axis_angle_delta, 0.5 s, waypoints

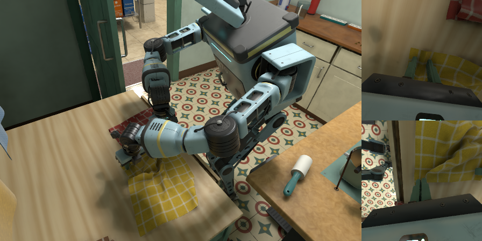R 450 102 224, -5 8 -100, 86 50 0, 2. L 619 177 179, 9 -20 -98, -93 -36 -1, 26. Base. Camera 670 791 974, -29 -68 -68, -93 36 4

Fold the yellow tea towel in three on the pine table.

right position: 0.0 0.0 0.0; rotation: 0.03 0.37 -0.93 0.1; gripper: 0.4
left position: -0.5 -0.1 -0.4; rotation: 0.42 0.90 0.08 0.3; gripper: 1.2
base: 0.0 0.0 0.0
